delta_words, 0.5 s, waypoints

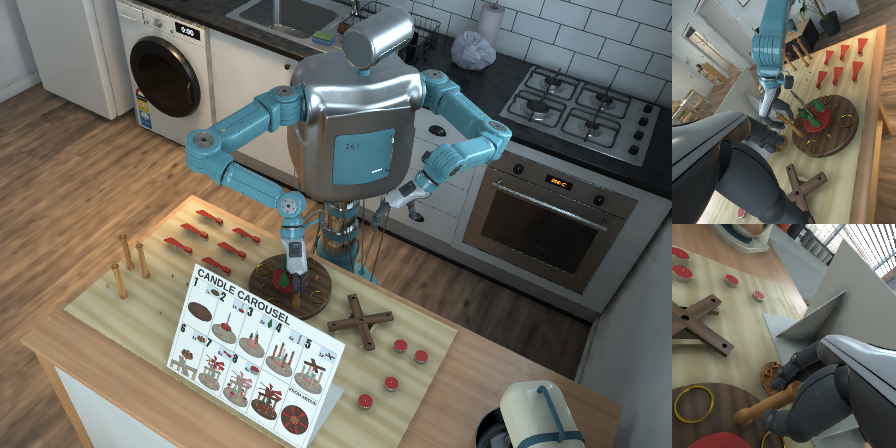R -10 1238 1009, -1 100 0, 12 0 -99, 23, tips 15 28 124, 24 66 126, 7 66 125. L 240 1083 1112, 0 100 0, 93 0 36, 96, tips 15 12 123, 21 -106 124, 4 -106 125. Base. Camera 2264, 5 70 71, 100 -8 0

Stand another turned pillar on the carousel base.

R left 15 up 67 away 1 cw 1 open 1t500500500i500500500m500500500 B500500500
